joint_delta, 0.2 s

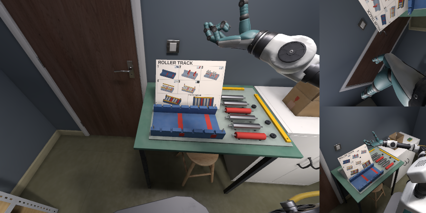R joints 7 91 113 -56 1 -24, 509 -312 567, 71 24 67, 58 35 -74, 96, tips 15 -12 123, 24 105 124, 6 106 125, -10 40 66, -22 39 60. Torso joints 449. Base. Camera 71 -23 654, 69 -14 -71, -20 -98 0

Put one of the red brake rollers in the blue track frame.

R438400508580365560500t500500500i500500500m499500500r500500501l500500500 B500500500
